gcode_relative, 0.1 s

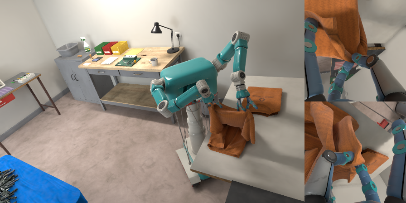R 394 14 1077, -28 31 -91, -51 75 42, 0, tips 0 -10 121, 75 0 122, 0 2 124, -75 0 122. L 558 177 1072, 55 -8 -83, -19 96 -21, 0, tips 0 1 122, 76 0 122, 0 -12 123, -83 0 119. Base. Camera 1563 -469 2000, -84 7 -54, 23 94 -23

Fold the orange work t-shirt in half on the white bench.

T1 G91 G1 X-0.3 Y0.2 Z0.0 A0.0 B0.0 C0.6 S0.0
T2 G91 G1 X-1.0 Y2.0 Z0.8
